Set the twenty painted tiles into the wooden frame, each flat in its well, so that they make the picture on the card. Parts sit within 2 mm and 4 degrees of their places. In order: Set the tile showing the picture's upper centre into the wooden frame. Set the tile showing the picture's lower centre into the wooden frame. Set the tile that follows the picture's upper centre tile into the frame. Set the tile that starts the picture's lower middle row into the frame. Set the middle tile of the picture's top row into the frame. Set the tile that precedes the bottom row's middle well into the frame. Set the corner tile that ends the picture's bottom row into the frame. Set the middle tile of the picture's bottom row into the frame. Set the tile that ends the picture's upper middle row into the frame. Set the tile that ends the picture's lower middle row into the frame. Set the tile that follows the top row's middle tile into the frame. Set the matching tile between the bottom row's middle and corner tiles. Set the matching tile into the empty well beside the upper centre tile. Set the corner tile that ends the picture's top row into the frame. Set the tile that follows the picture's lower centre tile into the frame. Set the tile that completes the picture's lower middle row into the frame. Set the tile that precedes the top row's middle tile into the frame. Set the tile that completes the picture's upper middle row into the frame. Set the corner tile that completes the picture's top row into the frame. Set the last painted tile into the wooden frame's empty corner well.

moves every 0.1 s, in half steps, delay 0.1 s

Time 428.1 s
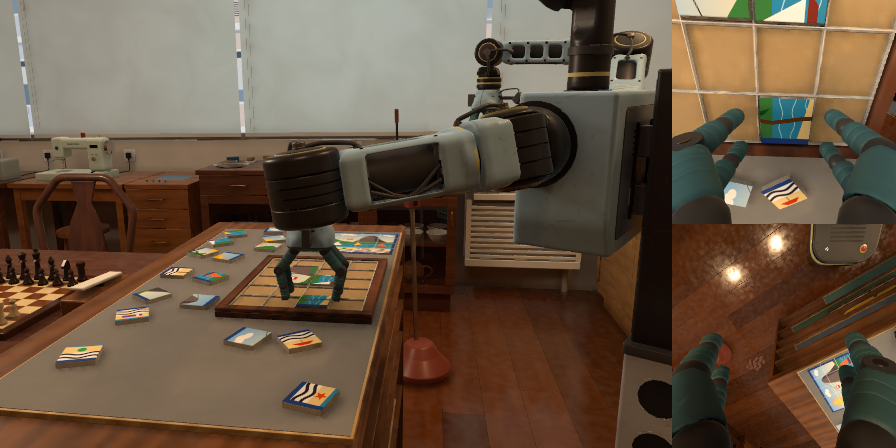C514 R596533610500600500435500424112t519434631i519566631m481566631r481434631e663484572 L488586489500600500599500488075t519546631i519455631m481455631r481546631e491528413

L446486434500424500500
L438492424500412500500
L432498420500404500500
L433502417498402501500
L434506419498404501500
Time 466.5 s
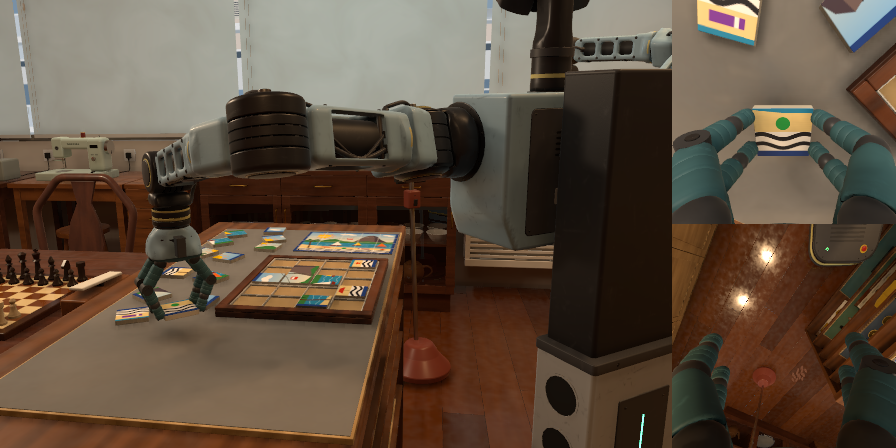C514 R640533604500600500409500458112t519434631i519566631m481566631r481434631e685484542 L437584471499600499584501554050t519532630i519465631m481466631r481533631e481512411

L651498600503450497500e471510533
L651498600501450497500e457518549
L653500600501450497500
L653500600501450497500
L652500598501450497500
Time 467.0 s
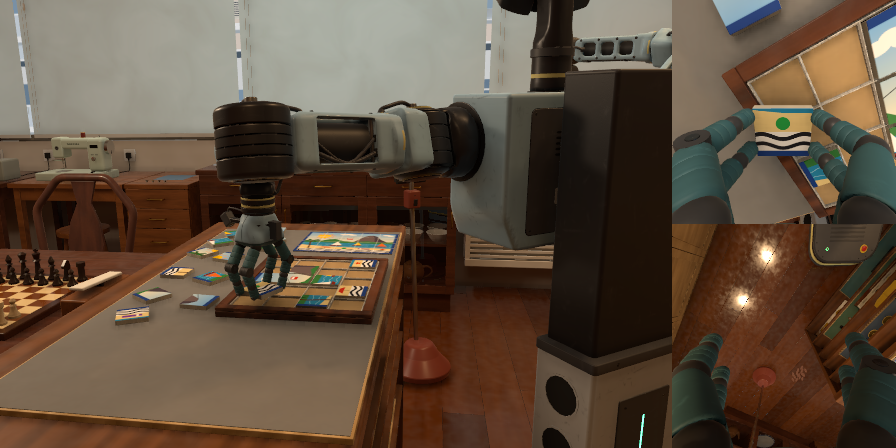C514 R640533604500600500409500458112t519434631i519566631m481566631r481434631e685484542 L468584493499600500559501581050t519532630i519465631m481466631r481533631e474515418

L650500596501450497500
L645500596501452497500
L631502584501458497500
L606502567502466499500e484534632
L574500544502476499500
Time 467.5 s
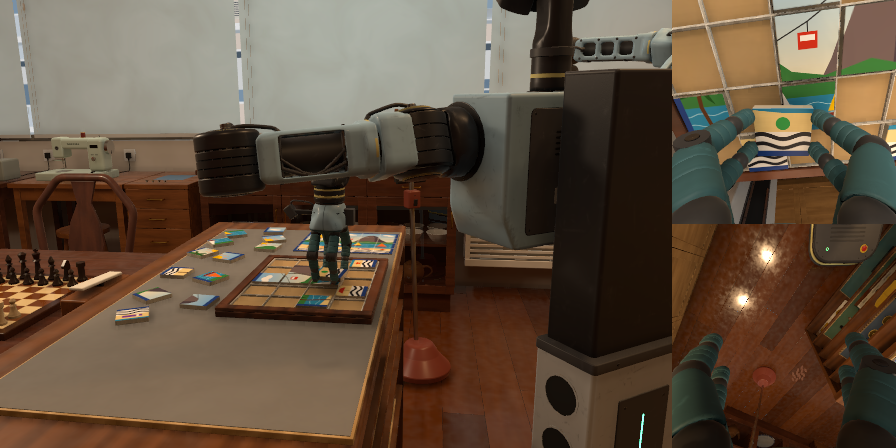C514 R640533604500600500409500458112t519434631i519566631m481566631r481434631e685484542 L499584514499600499527501596050t519532630i519465631m481466631r481533631e462524447

L542500524
L518500511501494497500
hold
hold
hold
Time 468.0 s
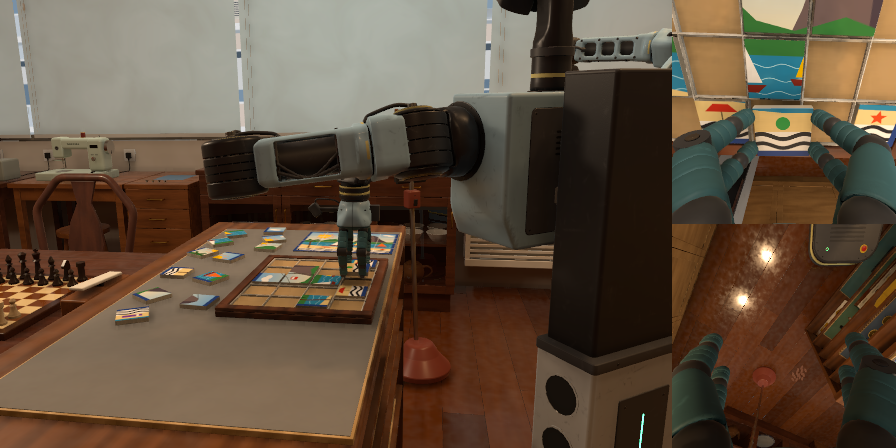C514 R641533604500600500409500458112t519434631i519566631m481566631r481434631e685484542 L509585520500600500516500599050t519532630i519465631m481466631r481533631e462527460

hold
hold
hold
L499500496
hold
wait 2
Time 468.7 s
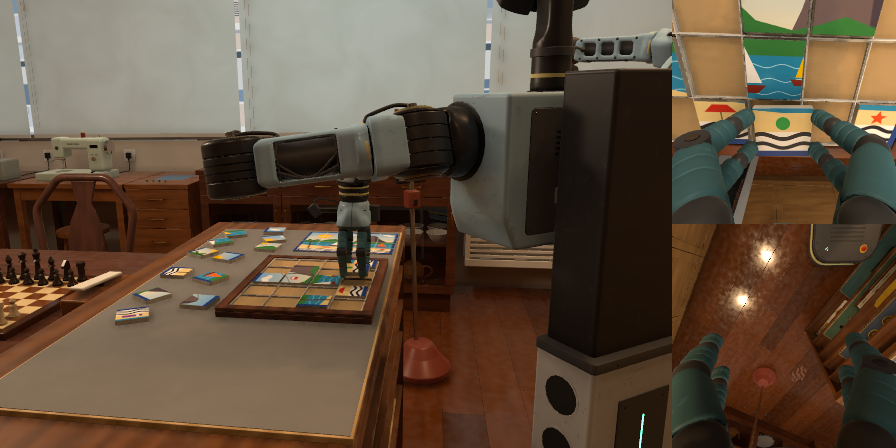C514 R641533604500600500409500458112t519434631i519566631m481566631r481434631e685484542 L509585520500600500516500599050t519532630i519465631m481466631r481533631e462527460

L501504491500502500500
L502510487
L503516484501504502500
L502516487
L501512489
L500508494500502500500
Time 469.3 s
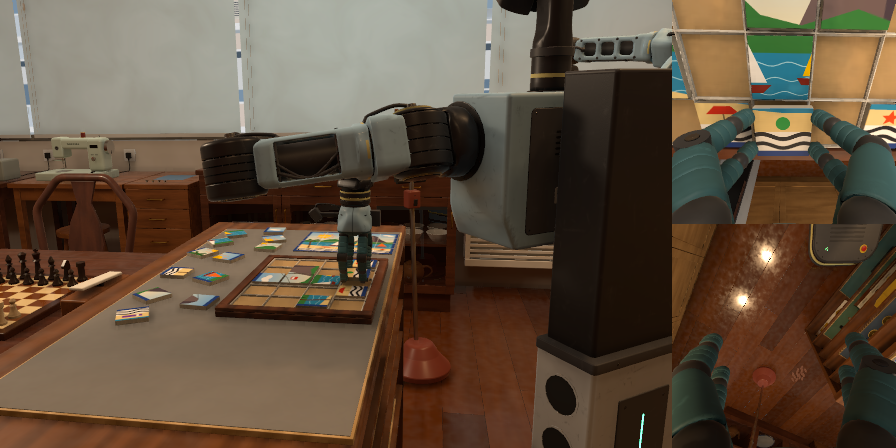C514 R641533604500600500409500458112t519434631i519566631m481566631r481434631e685484542 L509587518500600500518500598050t519532630i519465631m481466631r481533631e462528458

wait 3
L499500498t500491499i500516497m500517497r500485497
Lt500497499i500505499m500506499r500495499
Lt500501500i500499500m500499500r500501500
Lt500503500i500497500m500497500r500503500
Li500497500m500497500
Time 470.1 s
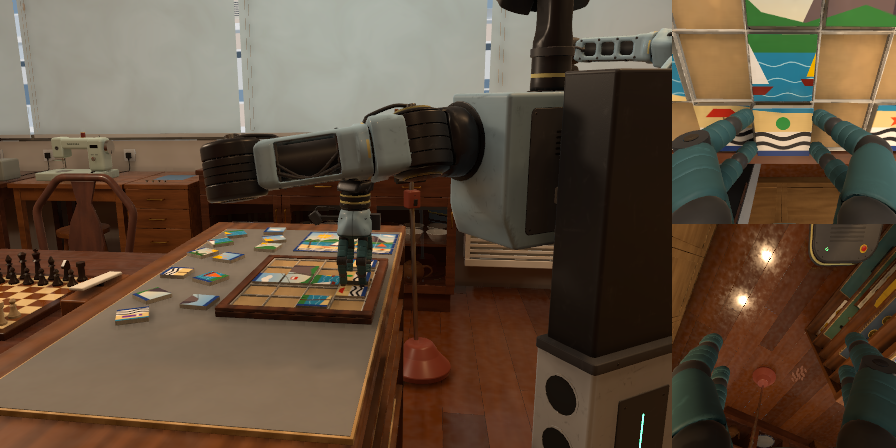C514 R641533604500600500409500458112t519434631i519566631m481566631r481434631e685484542 L509588518500600500519500598054t519534630i519464631m481465631r481534631e462528458

hold
Lt500501500i500501500r500501500
Li500501500
Lm500499500
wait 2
L501496497t500510500i500491500m500490500r500510500
L499490498501500497500
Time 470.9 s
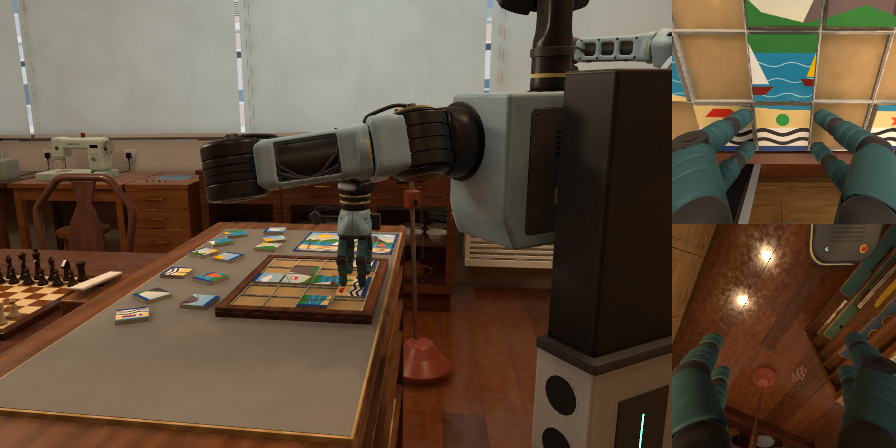C514 R641533604500600500409500458112t519434631i519566631m481566631r481434631e685484542 L509588518500600500519500598057t519536631i519463631m481463631r481536631e462528458

L489482498501496497500m500493500
L472478497500492500500t500503500
L439480496500482500500
L407484494500474500500
L375490492500464500500
